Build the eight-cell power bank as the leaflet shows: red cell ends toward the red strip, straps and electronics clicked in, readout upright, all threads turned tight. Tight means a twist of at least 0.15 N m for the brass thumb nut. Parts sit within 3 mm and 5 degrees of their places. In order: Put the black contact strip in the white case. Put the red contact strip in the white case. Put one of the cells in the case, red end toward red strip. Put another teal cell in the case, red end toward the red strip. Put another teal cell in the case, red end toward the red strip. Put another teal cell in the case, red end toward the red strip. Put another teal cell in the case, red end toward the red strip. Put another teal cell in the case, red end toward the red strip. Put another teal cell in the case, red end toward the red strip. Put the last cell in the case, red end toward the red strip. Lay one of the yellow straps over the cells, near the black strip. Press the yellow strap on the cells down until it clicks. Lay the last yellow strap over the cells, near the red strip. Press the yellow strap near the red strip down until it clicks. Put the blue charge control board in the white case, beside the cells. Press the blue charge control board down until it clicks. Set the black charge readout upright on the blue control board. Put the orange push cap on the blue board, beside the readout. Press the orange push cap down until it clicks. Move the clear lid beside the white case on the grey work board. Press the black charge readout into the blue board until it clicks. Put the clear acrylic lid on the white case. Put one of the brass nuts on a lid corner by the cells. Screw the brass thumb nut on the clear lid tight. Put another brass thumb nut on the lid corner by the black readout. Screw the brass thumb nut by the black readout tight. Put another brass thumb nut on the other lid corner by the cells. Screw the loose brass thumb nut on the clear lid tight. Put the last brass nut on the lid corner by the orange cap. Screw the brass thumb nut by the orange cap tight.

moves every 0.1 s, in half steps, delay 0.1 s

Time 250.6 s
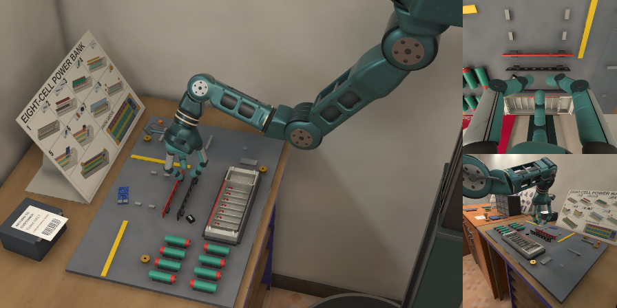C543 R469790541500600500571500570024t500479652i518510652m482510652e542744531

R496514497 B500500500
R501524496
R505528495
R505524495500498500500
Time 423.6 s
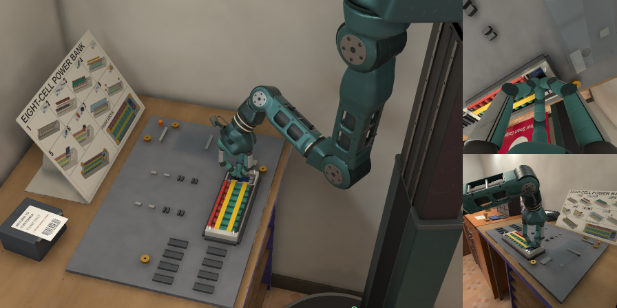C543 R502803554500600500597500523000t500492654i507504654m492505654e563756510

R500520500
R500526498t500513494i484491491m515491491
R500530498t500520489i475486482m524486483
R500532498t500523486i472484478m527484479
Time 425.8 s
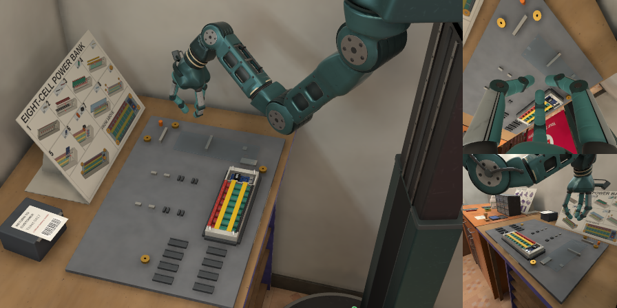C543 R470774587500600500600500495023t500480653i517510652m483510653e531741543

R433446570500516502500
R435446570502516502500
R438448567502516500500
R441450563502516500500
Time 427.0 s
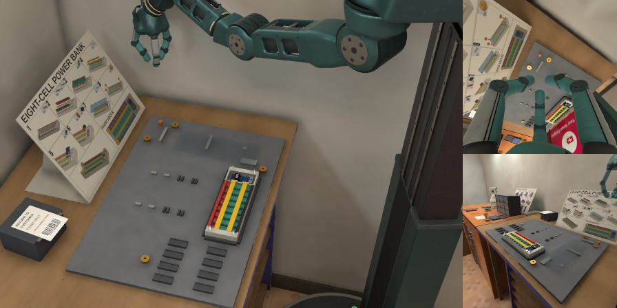C543 R445753614500600500596500473023t500480653i517510652m483510653e509704564

R500506500
R500516500e500516500
R502530498e500532500
R502540498e500540500
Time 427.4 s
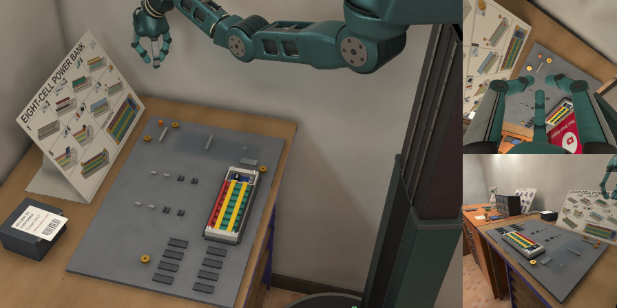C543 R445756614500600500596500474023t500480653i517510652m483510653e509705564

R500548500e500538500
R500544500e498538500
R500540500e498538500
R500536500e498538500
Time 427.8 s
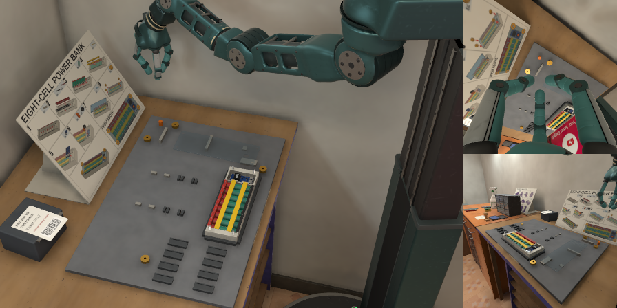C543 R445765614500600499596500474023t500480653i517510652m483510653e509714564

R500538500e498538500
R500536500e498538500
R500536500e498538500
R500538500e498538500
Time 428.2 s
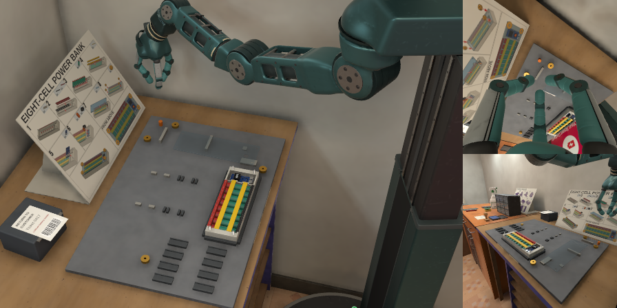C543 R445773614500600500596500474023t500480653i517510652m483510653e509722564

R500540500e498540500
R500542500e498542500
R500542500e498542500
R500542500e500542500
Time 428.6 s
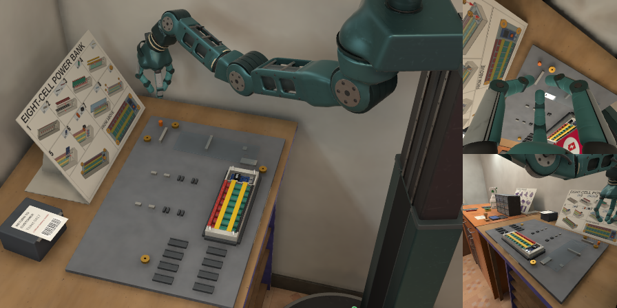C543 R445782614500600500596500474023t500480653i517510652m483510653e509730564

R500540500e500542500
R500540500e498542500
R500540500e498542500
R500542498e498542500
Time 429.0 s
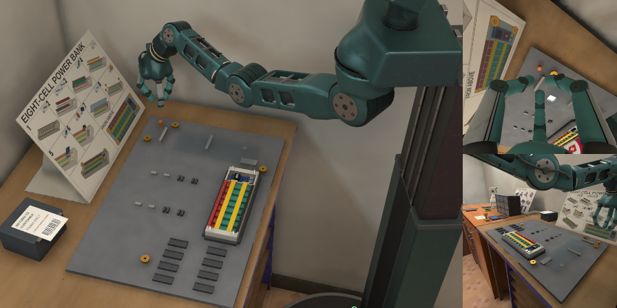C543 R445790614500600500596500474023t500480653i517510652m483510653e509739564

R500538498e500540500
R500532500e498536500
R500520500e498530502
R500508500e498516502
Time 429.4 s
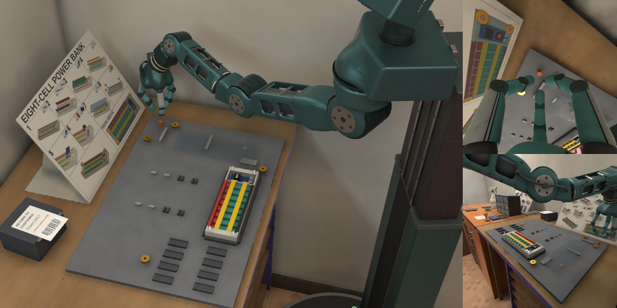C543 R445798614500600500596500474023t500480653i517510652m483510653e509747564

hold
hold
hold
hold
R500508500
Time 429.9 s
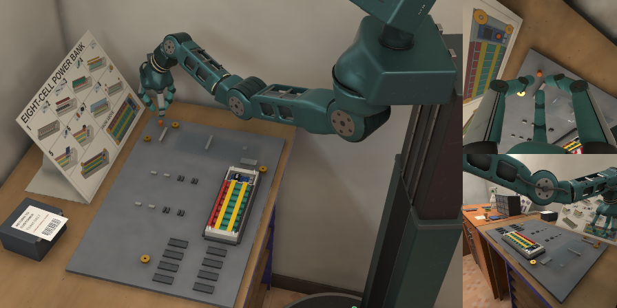C543 R445798614500600500596500474023t500480653i517510652m483510653e509749564

R500512500
R500512500
hold
R500502498
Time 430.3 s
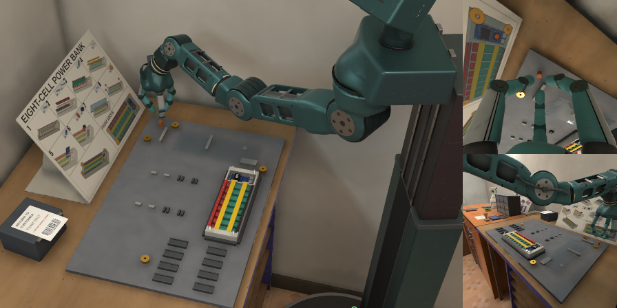C543 R445800614500600500596500474023t500480653i517510652m483510653e509750564

hold
R500502500
hold
hold
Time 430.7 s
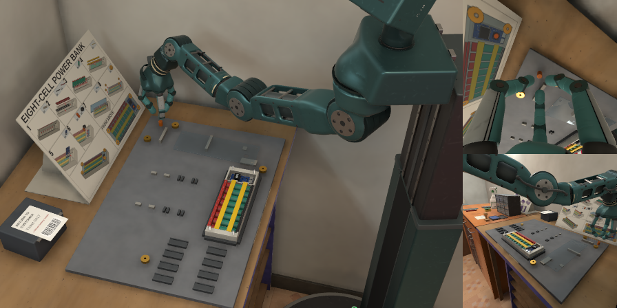C543 R445800614500600500596500474023t500480653i517510652m483510653e509750563

hold
R500516500
R500534498
R500542498500500498500
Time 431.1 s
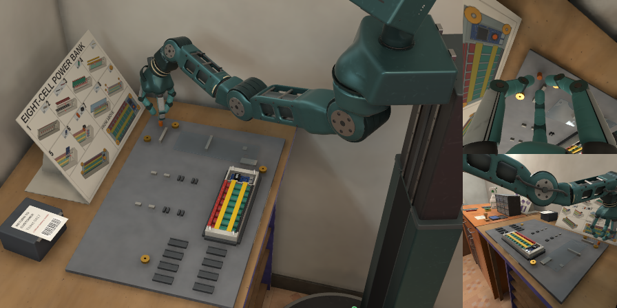C543 R445802614500600500596500474023t500480653i517510652m483510653e509750564

R498538500
R500522500
hold
hold
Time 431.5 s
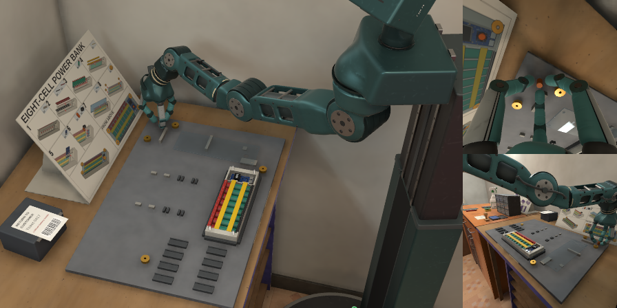C543 R445809614500600500596500474023t500480653i517510652m483510653e509750563

Rt500503500i498499500m503498500
Rt500505500i496498500m505497500
Rt500505500
Rt500505500i496497500m505497500
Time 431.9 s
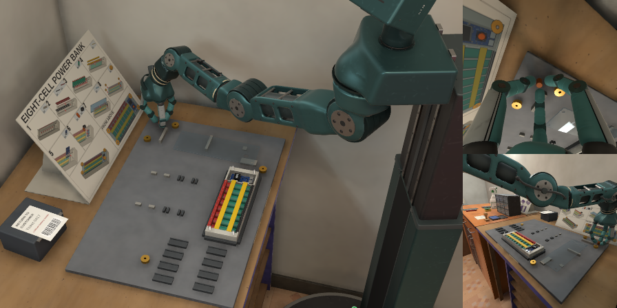C543 R445809614500600500596500474017t500484653i515509653m486508653e509750563

Rt500505500i496497500m504498500
Rt500502500i498499500m501499500
Rt500503498i496498497m505497497
Ri496498497
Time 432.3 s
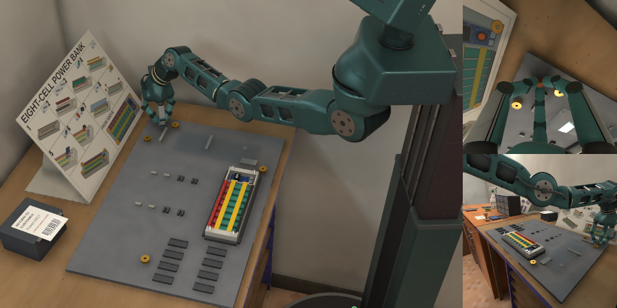C543 R445809614500600500596500474010t500487653i512507653m489507653e509750563

Rt500504498i495497497m506497497
Ri495497499m505497498
R500498500
R500482500
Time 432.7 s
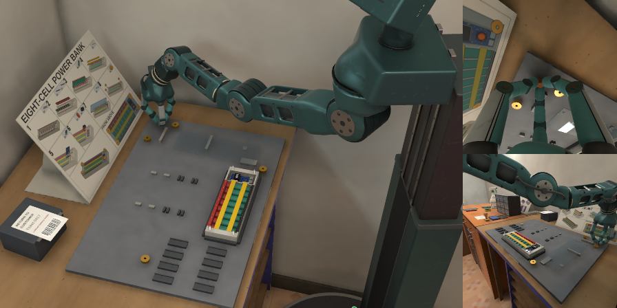C543 R445809614500600500596500474008t500488652i512507652m490506652e509750563

R500462500
R500450500
R500450498
R498468498
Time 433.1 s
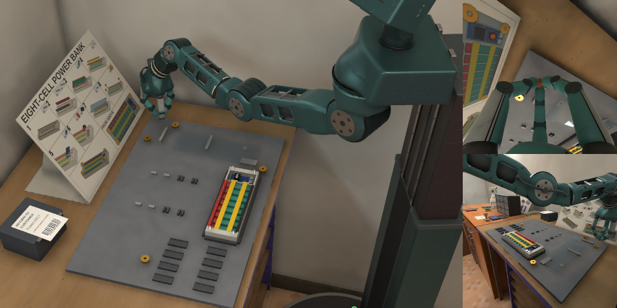C543 R445801614500600500596500474008t500488652i511507653m490506653e509750563

R498488500
hold
hold
R502500500
R502494500
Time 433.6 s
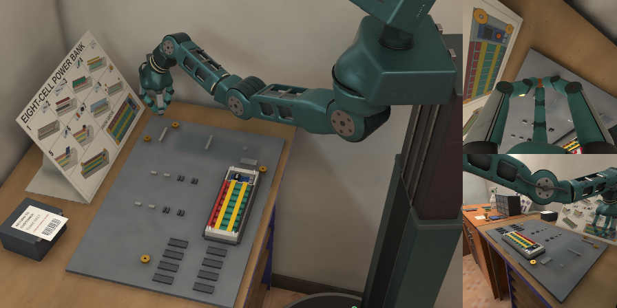C543 R445798614500600500596500474008t500488652i511507653m490506653e509749564

R500484500e500486500
R500470500e500472498
R500458500e500462498
R500454498e500460500
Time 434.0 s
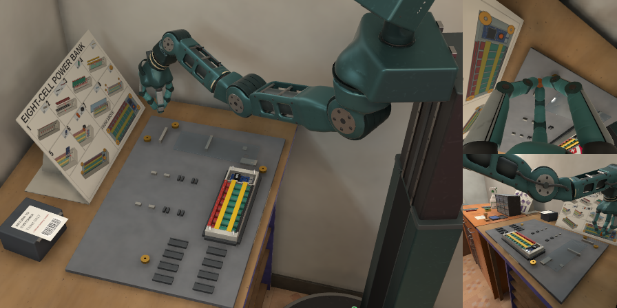C543 R445795614500600500596500474008t500488652i511507653m490506653e509746564

R500452498e500460500
R500458500e500460500
R500464500e500462500
R500464500e500464500
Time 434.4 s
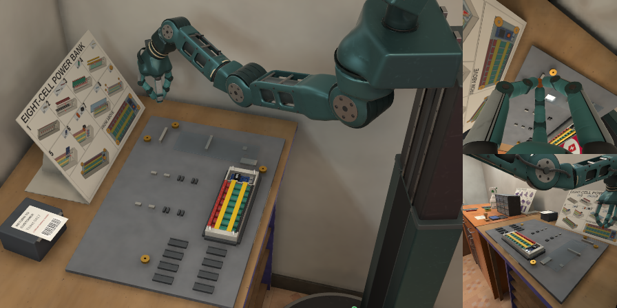C543 R445785614500600500596500474008t500488652i511507653m490506653e509738564

R500464500e500466498
R500468500e500466498
R500466500e500464498
R500464500e500464498
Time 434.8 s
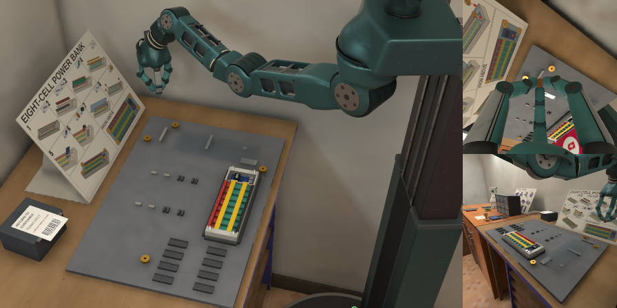C543 R445778614500600500596500474008t500488652i511507653m490506653e508730564

R500464500i495497497m504497498e500464498
R500464500e500464498
R500464498e500464498
R500462498e500462498
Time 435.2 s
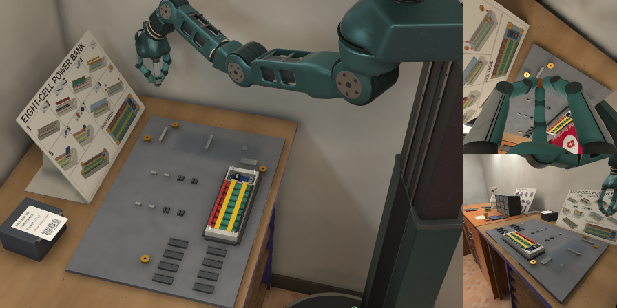C543 R445770614500600500596500474008t500488652i511507653m490506653e508723564

R500462500e500460498
R500460500e500460500
R500460500e500462500
R500462500e500464500
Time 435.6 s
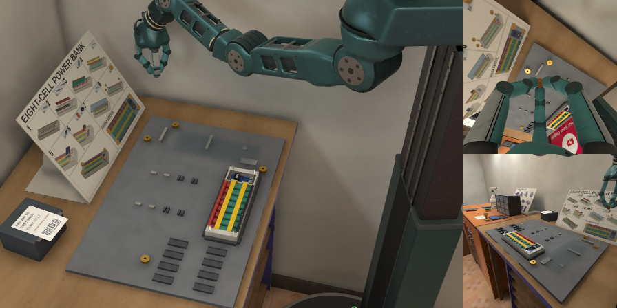C543 R445762614500600500596500474008t500488652i511507653m490506653e509714564

R500464500e500466500
R500468500e502468498
R500476500e502470498
Re502478498
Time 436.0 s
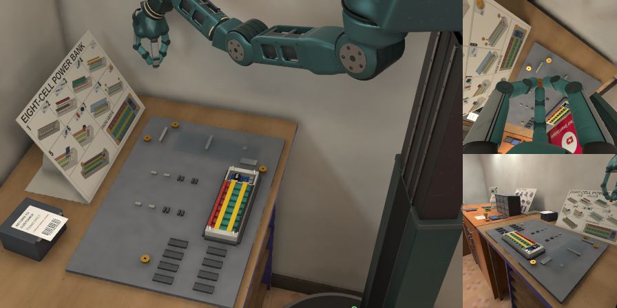C543 R445755614500600500596500474008t500488652i511507653m490506653e508707564

hold
hold
hold
hold
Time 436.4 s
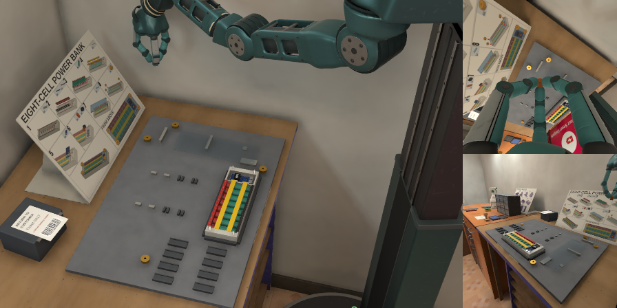C543 R445754614500600500596500474008t500488652i511507653m490506653e509704564

R513510484500490500500t500503499i495496497m504496498
R526524464500480500500
R542538444500470500500
R550544433500464500500m504496498
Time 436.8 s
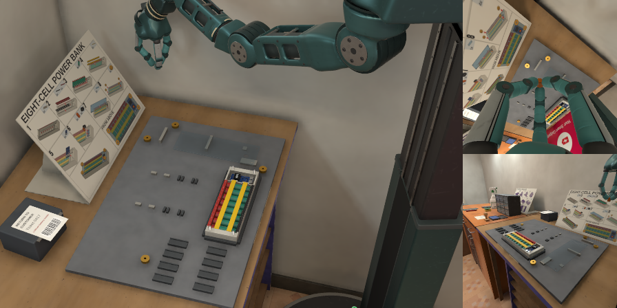C543 R448756611500600500598500480008t500488652i511506652m490506653e511711562

R557552426500460500500i495497498m504496498
R557554426500458500500m504496498
R557554426498458500500m504496497
R555554424498458500500i495496497m504496497
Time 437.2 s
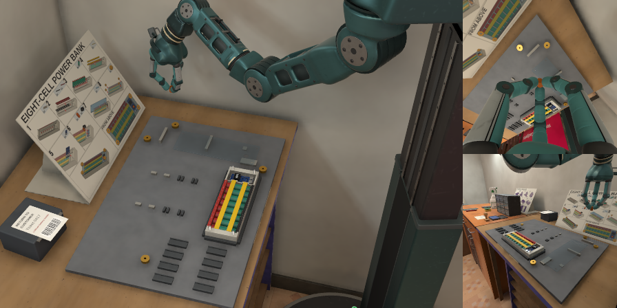C543 R459766596500600501600500508008t500488653i511507653m490506653e521729553

R555554424498458498500i495496497m504496497
R555554424498456498500i495496497m504496498
R555552426498458500500i496496497m504496498
R555552424498458500500i496496497m504496498
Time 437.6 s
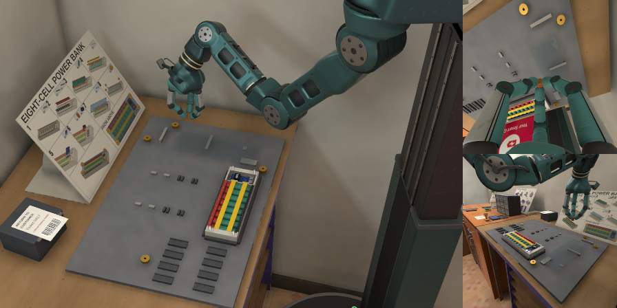C543 R470777581500600501593500538008t500488653i511506653m490506653e531741543

R555552426498458500500i496496497m504496497
R555554426500458498500i496496498m504496498
R555552428500460498500i496496498m504496498
R552550430498460500500i496496498m504496498
